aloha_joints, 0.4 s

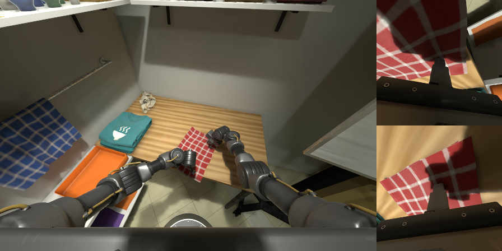R joints 35 0 -4 43 -28 -55 -106, 655 -151 17, 30 25 -92, -63 -67 -39, 0. L joints 33 2 -66 67 -34 -86 120, 507 61 18, 37 32 -87, -47 87 12, 0. Torso joints 914. Base. Head 0 49. Camera 127 0 807, 66 0 -75, 0 -100 0
[0.583, 0.033, -1.146, 1.168, -0.585, -1.500, 2.091, 0.00, 0.603, -0.006, -0.073, 0.750, -0.490, -0.964, -1.855, 0.00, 0.914, 0.000, 0.000, 0.000, 0.000, 0.852]

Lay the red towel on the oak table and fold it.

[0.537, -0.054, -1.121, 1.123, -0.499, -1.616, 2.171, 0.00, 0.706, -0.003, -0.048, 0.548, -0.547, -0.903, -2.032, 0.00, 0.913, 0.000, 0.000, 0.000, 0.000, 0.852]
